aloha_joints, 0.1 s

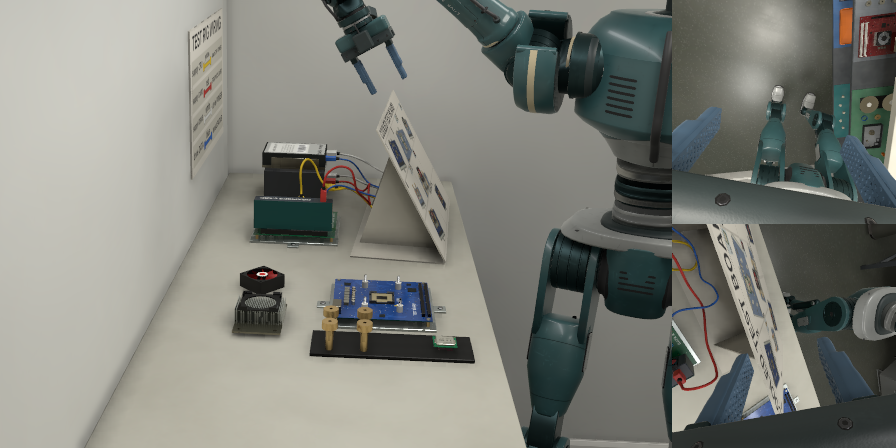R joints 148 41 66 96 23 85 -146, -67 -543 334, -12 49 -86, -20 84 51, 60. L joints 127 45 -104 120 -61 89 -108, 350 155 353, 0 0 -100, 0 -100 0, 110. Torso joints 493. Base. Camera 1744 65 678, -88 -34 -33, -37 93 3
[2.224, 0.784, -1.809, 2.094, -1.062, 1.554, -1.890, 1.00, 2.575, 0.716, 1.158, 1.679, 0.401, 1.480, -2.548, 0.54, 0.493, 0.000, 0.000, 0.000]

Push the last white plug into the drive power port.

done
